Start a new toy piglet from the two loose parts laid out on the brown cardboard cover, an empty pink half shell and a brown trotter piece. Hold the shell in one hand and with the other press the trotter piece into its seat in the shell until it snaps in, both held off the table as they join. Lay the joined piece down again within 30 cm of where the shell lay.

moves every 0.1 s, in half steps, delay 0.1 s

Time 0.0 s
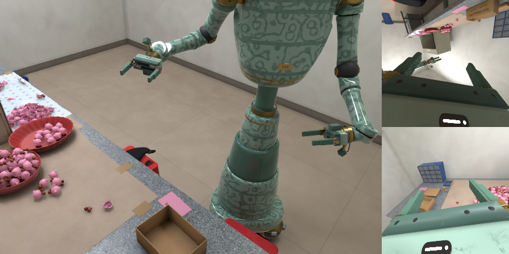C535 R450624509464510407407495535110e524612607 L620673481401516501493465407110e672626542

hold
R497494494503500499500 L496490495498500499500
R492486486504500497500 L488474489492502498500
R487480479507502495500 L481462485489504496500
R484478475510502494500 L477456480489504496500
R482474474512502495500e409426527 L476452477486504497500
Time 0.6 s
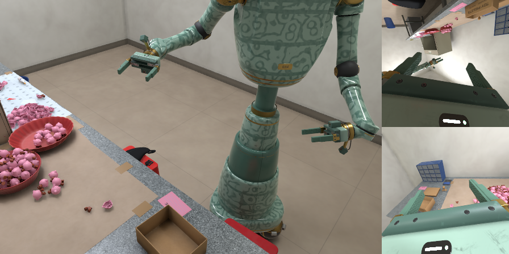C535 R448621505464515408407496536110e518608609 L617667478402519502490460409110e672627543

R486474472509500496500e413426516 L476450477486506497500
R489470466507500495500e444466494 L474448476484506496500
R486470467510502494500e478514474 L475446475484504496500
R483472470510504494500e487530465 L475448475484504496500
R480468466513502493500e475522459 L472438473484506496500
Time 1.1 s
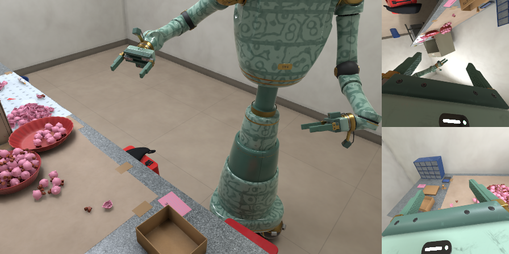C535 R444614497464525410407496536110e501597610 L610653472403523504485448416110e671626541

R472458455517502491500e450506449 L461420462479508493500
R468450446519504490460e427486441 L452406455473508492460
R467448440522504489460 L449400451471510491460
R467446440522504489460 L451398452471510491460
R470446442522502489479 L453398453470508492460e472464434
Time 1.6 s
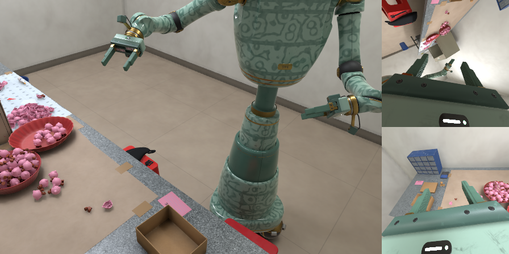C535 R436602484465542417408498538068e486596596 L599631461405532505474433431070e668622530

R469444444519502490500 L450398454470508492466e466458433
R469446444519504490500 L451398452473510492500e466448429
R468446443522504489500 L451398452471510491500e466440429
R469446441522504489500 L451398452470508492500e464434432
R470444442521504491500 L451398452470508492500e463424436
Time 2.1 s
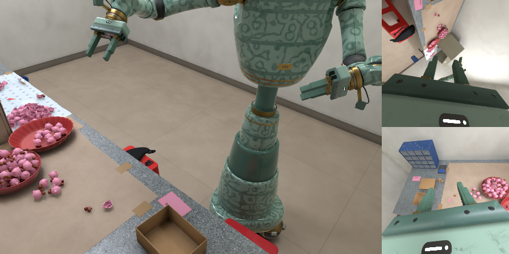C535 R428588468468561428408499540056e467578577 L586604448409541503462420454036e660609511

R471444445519504490500 L453398453471508491500e459416438
R468442446519502490500 L453398453471508491500
R469444444521502491500 L451400452471508491500
R471446445521504491500 L451400452471508491500
R471448449518504492500 L456406455473508492500
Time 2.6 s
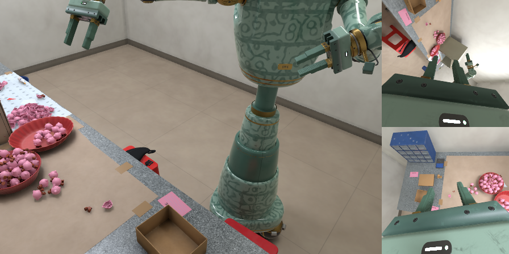C535 R421575454473575440409500542056e461555552 L574579436412548500453415477036e649585495

R475452459516504493500 L463418463476506494500
R483464470512502495500 L472440473481504496500
R487478482507502499500 L483462481488502498500
R492490493 L493482492
R498496499
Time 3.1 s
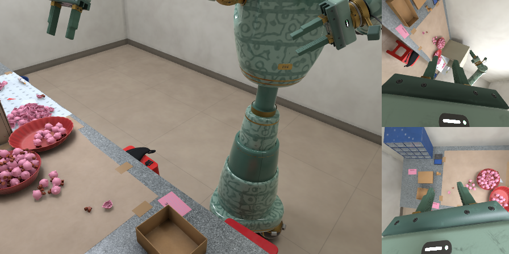C535 R415564443476584451410501544056e468537529 L565560426415553495447415497036e640560490

hold
R499498502500500500500
hold
hold
R502500501 L502500501
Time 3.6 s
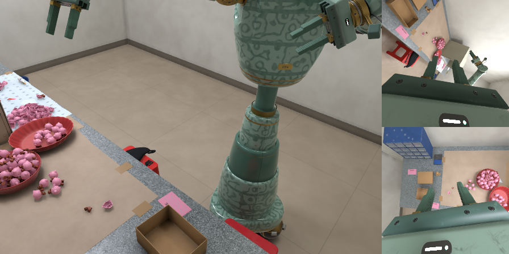C535 R415564443476584451410500544056e468536527 L565560426415553495447415497036e640559490

R501504503 L502504501
R501510503e501502503 L502510501e497510501
R502518501e503506504 L500518500e496518500
R500524500e502516501 L500524500e498526499
R500528500e502524501 L500528500e501532498
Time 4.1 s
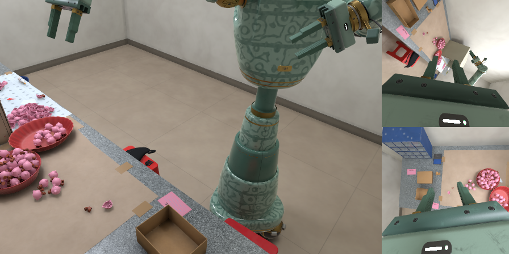C535 R415567443476584451410500544056e468537528 L565564426415553495447415497036e639562490

R501534503e501530503 L502536501e501540498
R502542501e501534503 L502542501e501546498
R502548501e498538503 L502548501e501550498
R500544500e498536503 L500546500e501548498
R500538500e499534502 L500540500e501542498
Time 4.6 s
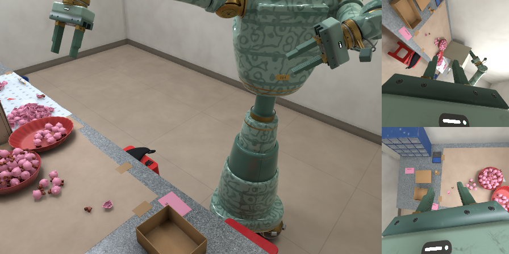C535 R415577443476584451410500544056e468545529 L565573426415553495447415497036e639573489

R502532501e500530500 L501532503e499538497
R501534503e499532502 L501534503e502540497
R502534501e500532500 L501534503e502540497
R502536501e500534500 L502534501e500540496
R500536500e500536500 L500538500e500542496
